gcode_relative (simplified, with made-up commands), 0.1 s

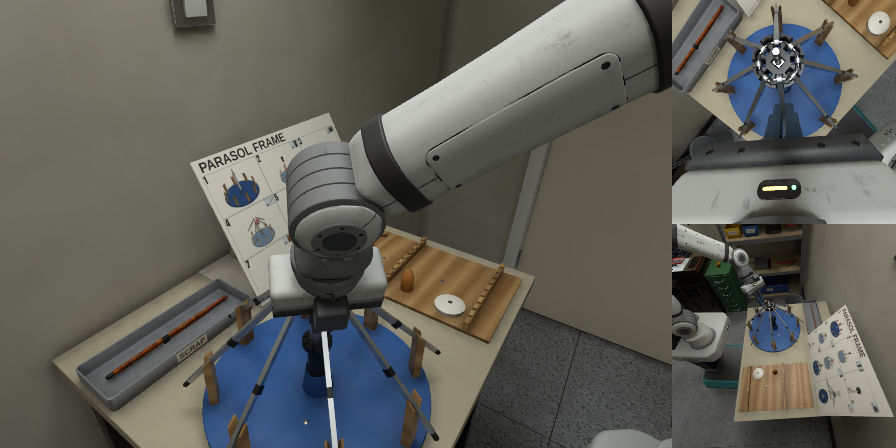R 462 135 187, 30 -26 -92, -64 -77 1, 5. Base. Camera 208 404 537, 57 -65 -50, -75 -66 1

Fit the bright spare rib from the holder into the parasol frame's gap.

G91 G1 X-0.3 Y0.0 Z-2.0 A0.0 B0.0 C0.0 S0.0
